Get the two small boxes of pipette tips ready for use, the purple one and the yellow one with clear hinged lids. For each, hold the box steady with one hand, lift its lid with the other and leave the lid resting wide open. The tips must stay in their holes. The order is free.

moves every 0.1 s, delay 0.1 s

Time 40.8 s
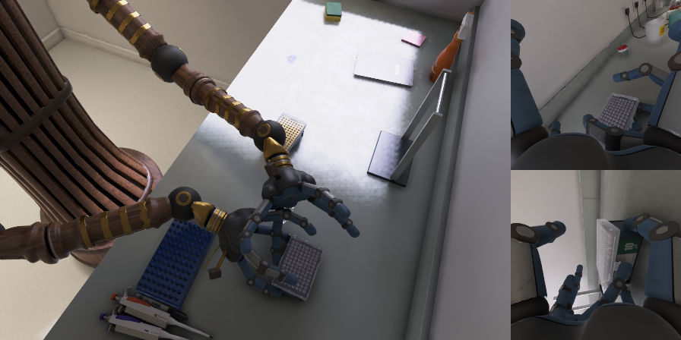C557 R525689310589519459517569570145t500417679i583492679m492582679r417500679e363660309 L531668310526509404411464472195t500637659i637500662m500363662r362500661e439666453

hold
hold
hold
hold
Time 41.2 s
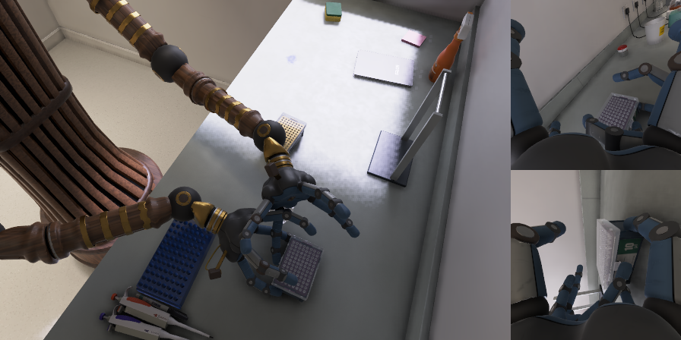C557 R526689310589519459517569570145t500417679i583492679m492583679r417500679e363660309 L531668310526509404411464472195t500637659i637500662m500363662r362500661e439666453

hold
hold
hold
hold
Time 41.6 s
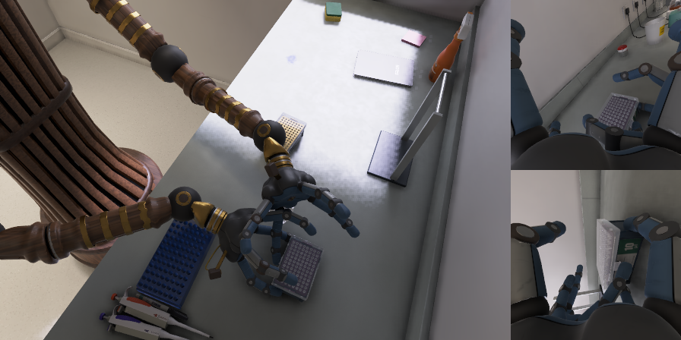C557 R526689310589519459517569570145t500417679i583492679m492583679r417500679e363660309 L531668310526509404411464472195t500637659i637500662m500363662r362500661e439666453

hold
hold
hold
Ri462536492
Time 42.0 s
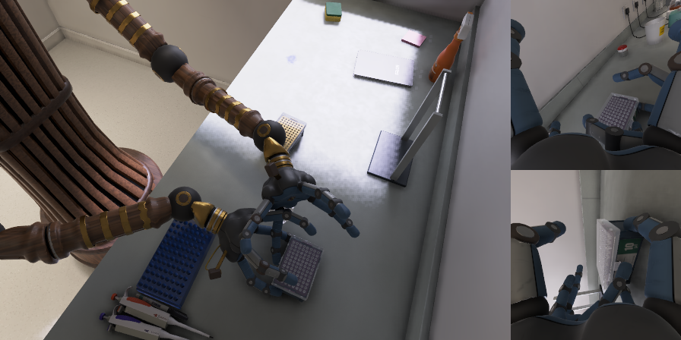C557 R526689310589519459517569570145t500417679i583492679m492583679r417500679e363660309 L531668310526509404411464472195t500637659i637500662m500363662r362500661e439666453

hold
hold
Rm538462491
hold
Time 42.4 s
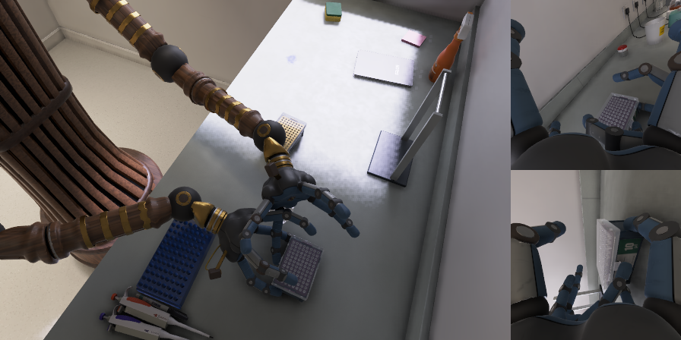C557 R526689310589519459517569570145t500417679i583492679m492583679r417500679e363660309 L531668310526509404411464472195t500637659i637500662m500363662r362500661e439666453

R498503502
R497504502 L501496502
R497505502
R497506502 L501495502r506498504
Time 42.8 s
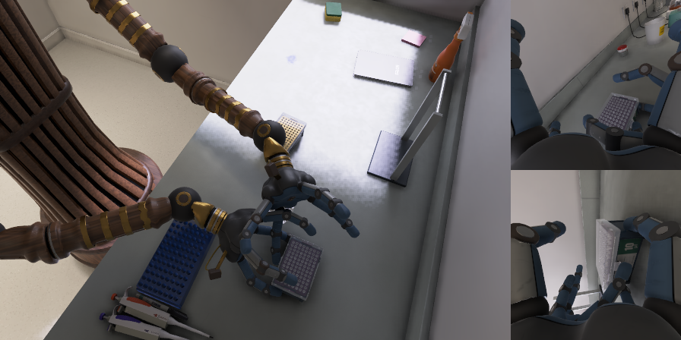C557 R525689310589519459517569570145t500417679i583492679m492582678r417500679e363661310 L531668310526509404411464472195t500637659i637500662m500363662r361500661e439666453

R497506503 L502494502r507498504
R497506503 L502494502
Ri464537492m540464492 L502495502r507497504
R497506503i465538492 L502496502
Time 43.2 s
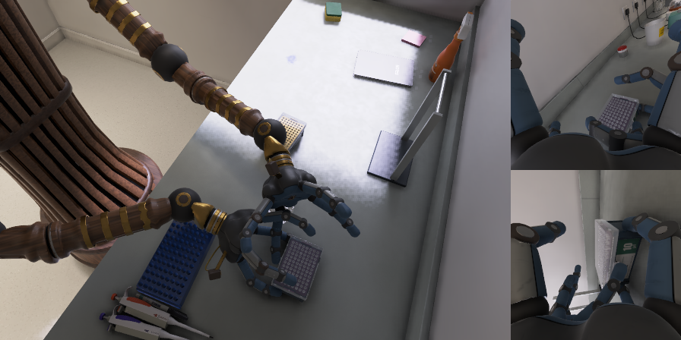C557 R525690310589518459518570570144t500417679i581490678m490581678r417500679e363661310 L531666310526509404411463472195t500637659i637500662m500363662r362502662e439665453

Ri466538492m541465492 L502496502r505496503
R497505503500500501500 L502495502r504495503
Ri467539493m542467493 L502495502
Ri468539493 L502495502r505495503
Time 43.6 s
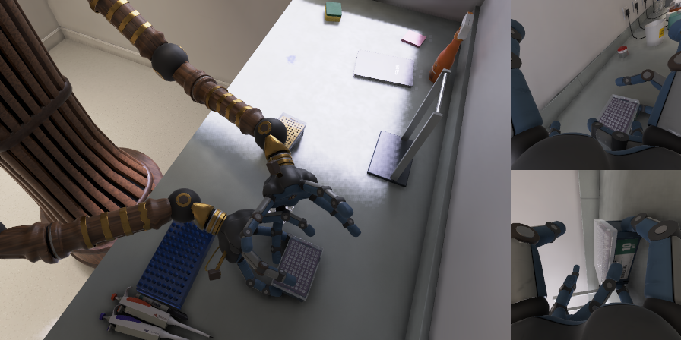C557 R525690310590518459518570570143t500417679i580489678m489580678r417500679e363661310 L532665310526509404411463472195t500637659i637500662m500363662r362501662e440665452

Ri469539493m542468493
Rm542469493
Ri470539494 Lr507496504
Rm542470493
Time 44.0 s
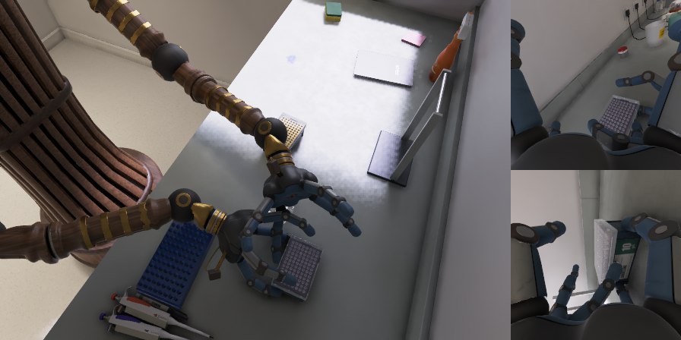C557 R525690310590518459518570570143t500417679i580489678m489580678r417500679e363661310 L532665310526509404411463473195t500637659i637500662m500363662r361500661e440665452

Ri471539494 Lr507495504
Rm542471493 Lr507495504
Ri472539495
Rm542472494 Lr508495504
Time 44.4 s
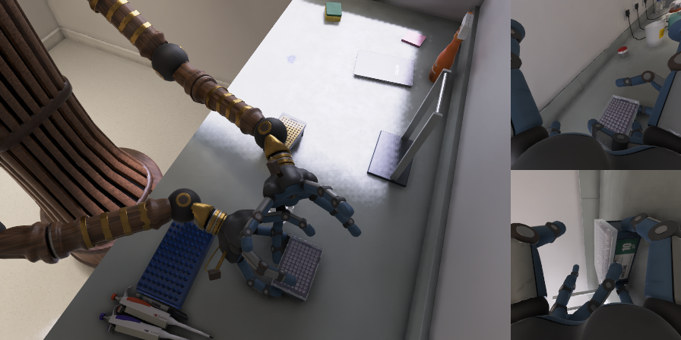C557 R525690310590518459518570569143t500417679i580489678m489580678r417500679e363661310 L532665310526509404411463473195t500637659i637500662m500363662r361500661e440665452

R498504502i473539495m542473494 L499497504
R498502502 L497497506499500498500
R498500502i473539495m542474494 L498497509498500500500
R498499502i473539495 L500499511498499502500r504498502
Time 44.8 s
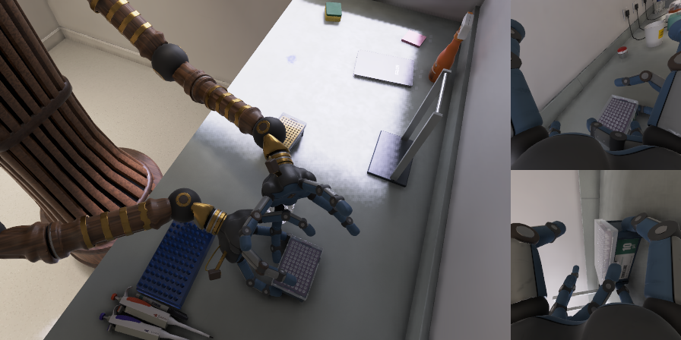C557 R525690310589518459517570570143t500417679i581490678m489580679r417500679e363661310 L531665311526509404411463473195t500637659i637500662m500363662r365498663e440666453

R497498501500499500500i473538495m541474494 L503502511496498505500r501499501
R496499500500497500500i473537495 L505503511494497508500r498500500
R494500497500495501500 L504506511494495511500r496502499
R493500496500493501500i472536495 L503507509494493512500r496503498
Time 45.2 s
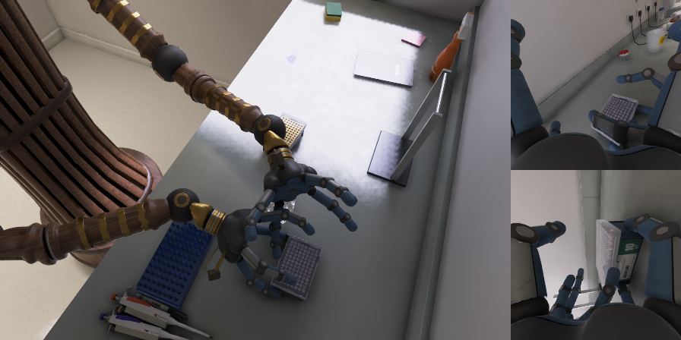C557 R525689310590518461516570570147t500417679i583493679m492584678r417500679e361661309 L533665315528506404416453473195t500637659i637500662m500363662r367497665e438669456

R492501495500492500500 L501508507493492511500r497503498
R491502494500491500500i471536494 L498510506493492510500r498502498
R492502494500492500500m539469495 L497511506494492509500
R493502494500493500500m539468495 L497511505495493508500r499500499
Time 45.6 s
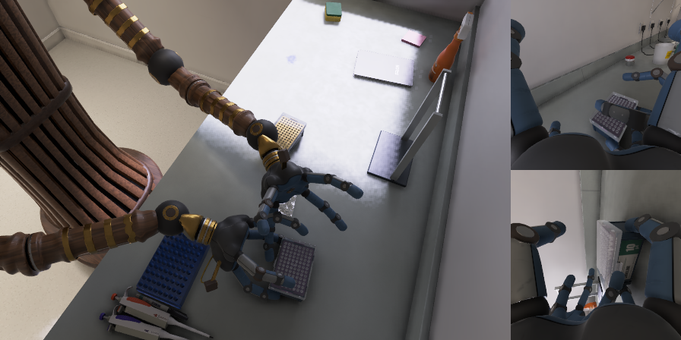C557 R522689309594519470509570571148t500418679i584495679m492585678r417500679e355658303 L534669318536503407428438470195t500637659i637500662m500363662r363500663e433674457

R494503497500494500500 L497510503496494505500
R495504497500496500500m539467494 L497508501498496501500
R497505499m539467494 L498506500
R498506500500499501500m539466494 L500507499500499500500
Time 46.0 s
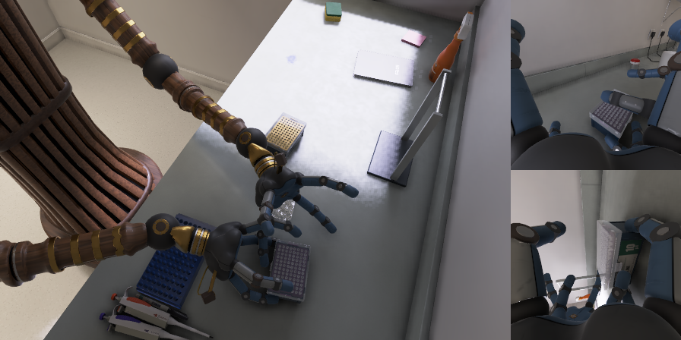C557 R520689307596518480502570572148t500418679i583494679m492585678r417500679e351657300 L534674319545501411437429467195t500637659i637500662m500363662r363500662e429678457

R498507500i471536494 L502506499
R498508500i471536494m539466494 L502503498
R498508500i472536494 L502502499
R498508500i472536495 L502501499
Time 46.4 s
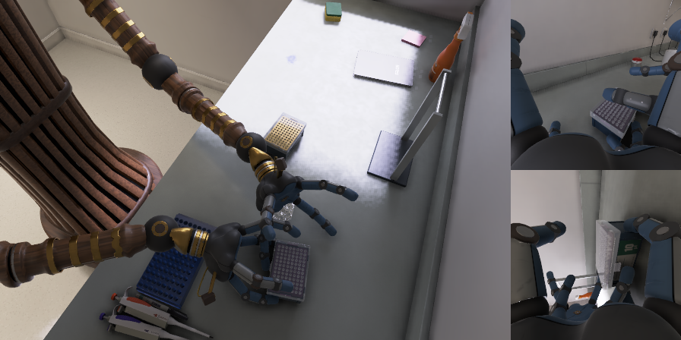C557 R520689307596518481501570572146t500418679i582493678m491583678r417500679e351657300 L534677318546501411438429467195t500637659i637500662m500363662r363500662e429677456

Ri473539494
Ri474540494 L500499501
hold
Ri475540494
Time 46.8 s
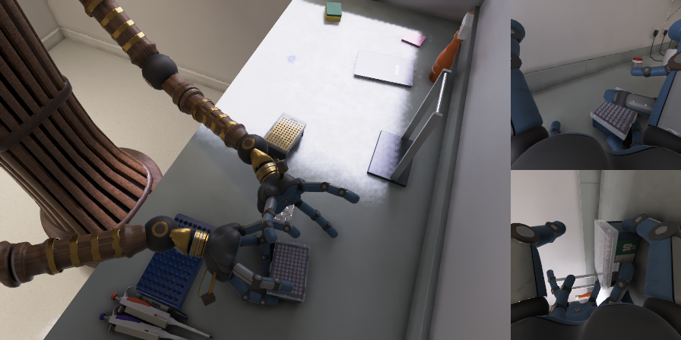C557 R520690307596518481501570572144t500417679i580491678m489582679r417500679e351658300 L535678318546501411438429467195t500637659i637500662m500363662r363500662e429676455

Ri476540494
hold
Ri477541495m542470493
hold
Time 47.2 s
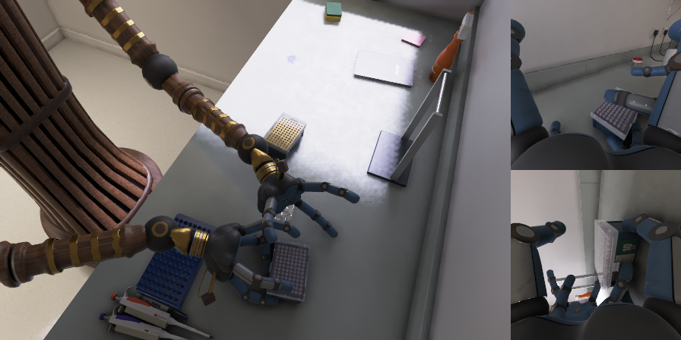C557 R520690307596519481501570572144t500417679i580491678m489581679r417500679e351657300 L535678318546501411438429467195t500637659i637500662m500363662r363500662e429676455

Ri478541495m542471493
hold
Ri478541495
Ri479541495m542472494
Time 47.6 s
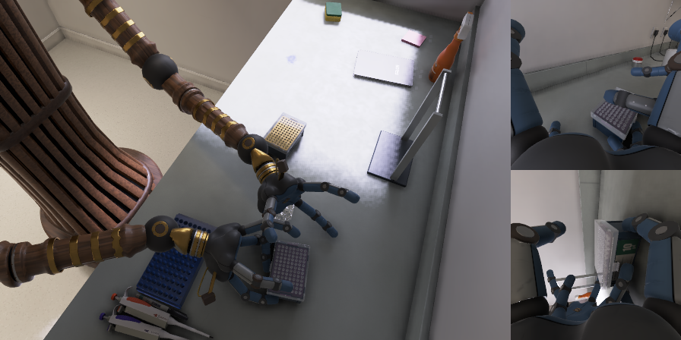C557 R520690307596519481501570572144t500417679i581491678m489581678r417500679e351657300 L535678318546501411438429467195t500637659i637500662m500363662r363500662e429676455

hold
Ri480541495m542473494
hold
hold
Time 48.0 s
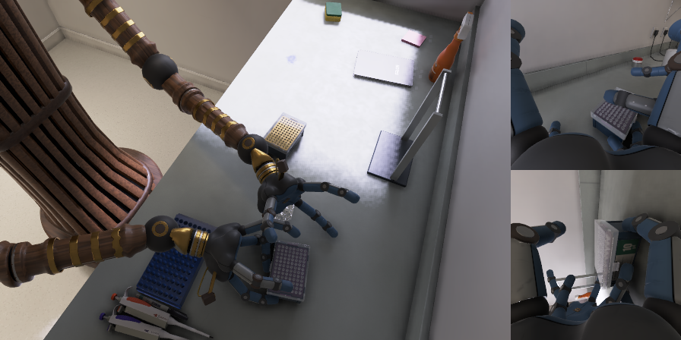C557 R520690307596519481501570572144t500417679i581491678m489581678r417500679e351657300 L535678318546501411438429467195t500637659i637500662m500363662r363500662e429676455

Ri481541496m542474494
hold
hold
Ri481541496m542475494
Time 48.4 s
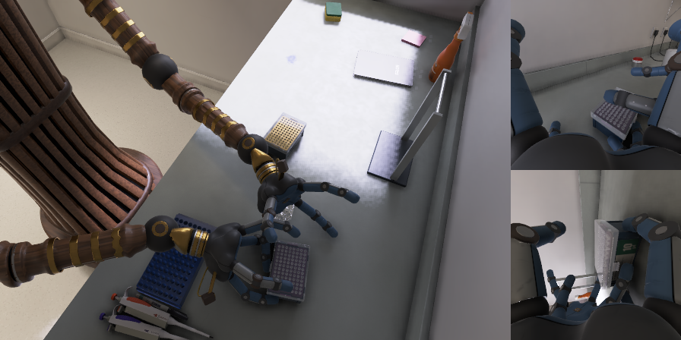C557 R520690307596519481501570572144t500417679i581491679m489581678r417500679e351657300 L535678318546501411438429467195t500637659i637500662m500363662r363500662e429676455

Ri482541496
Ri482541495
hold
Ri483541495m542476494
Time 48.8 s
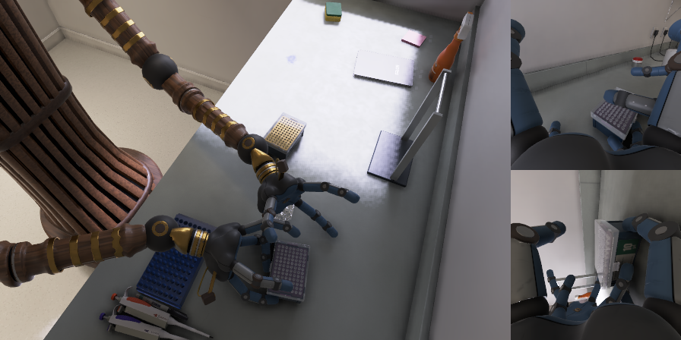C557 R520690307596519481501570572144t500417679i581491679m490581678r417500679e351657300 L535678318546501411438429467195t500637659i637500662m500363662r363500662e429676455

hold
hold
Rm542476494
Ri484541495m542477494
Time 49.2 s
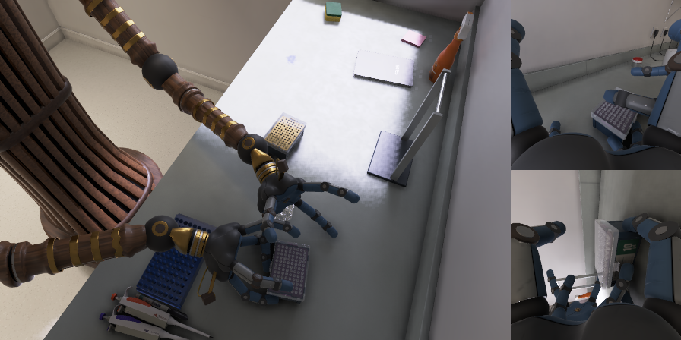C557 R520690307596518481501570572144t500417679i581491679m490581678r417500679e351657300 L535678318546501411438429467195t500637659i637500662m500363662r363500662e429676455

hold
hold
Ri485541496
R498506499m542478495
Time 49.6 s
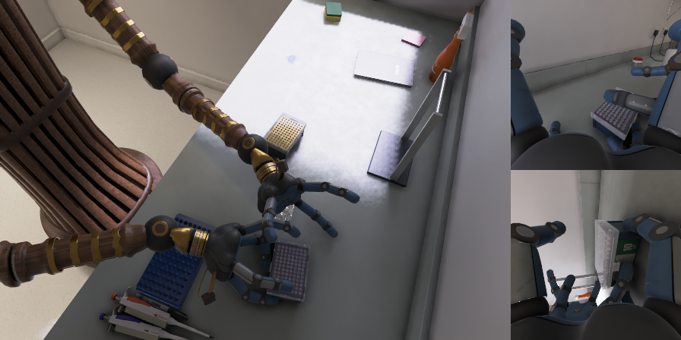C557 R520690307596518481501570572145t500417679i581491678m490582678r417500679e351657300 L535678318546501411438429467195t500637659i637500662m500363662r363500662e429676455

hold
hold
Ri485540496
Ri486540496
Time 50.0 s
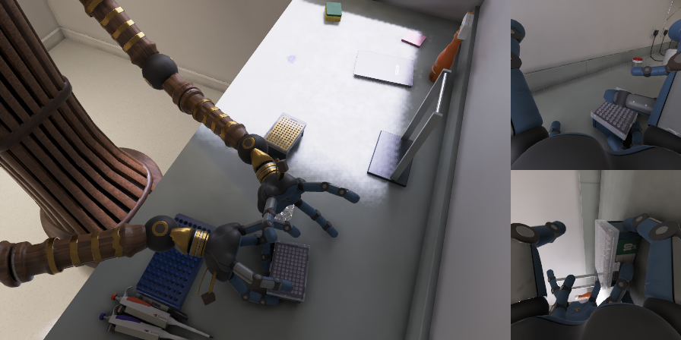C557 R520690307596518481501570572145t500417679i582491679m490582678r417500679e351657300 L535678318546501411438429467195t500637659i637500662m500363662r363500662e429676455

hold
Rm542479495
hold
hold
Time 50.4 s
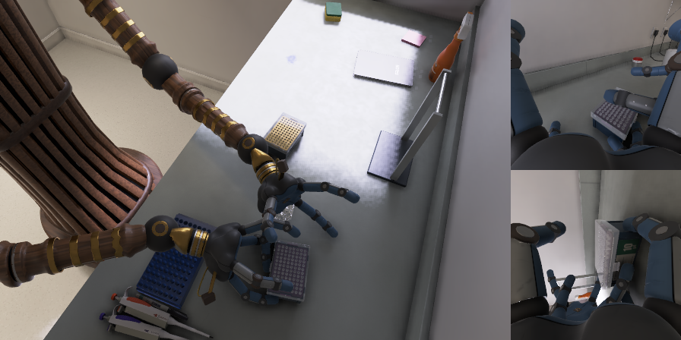C557 R520690307596518481501570572145t500417679i582491679m490582678r417500679e351657300 L535678318546501411438429467195t500637659i637500662m500363662r363500662e429676455

Ri487540496
hold
Rm542480495
hold
